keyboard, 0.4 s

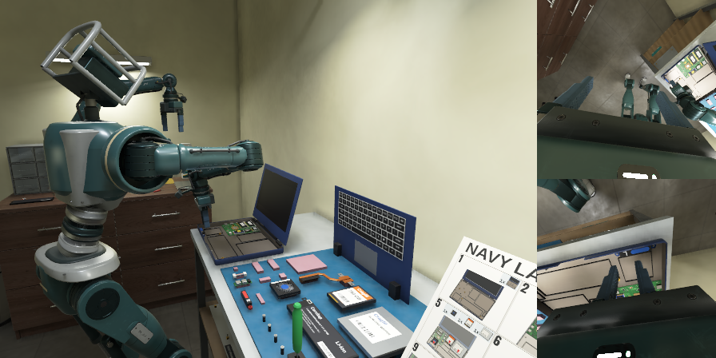R -250 438 1183, 10 99 3, -37 0 93, 30. L -435 83 1447, 0 100 0, 78 0 -63, 110. Base. Camera 490, 0 21 98, 100 1 0

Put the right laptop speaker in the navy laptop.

R> d66 r11 s72 j1 z39
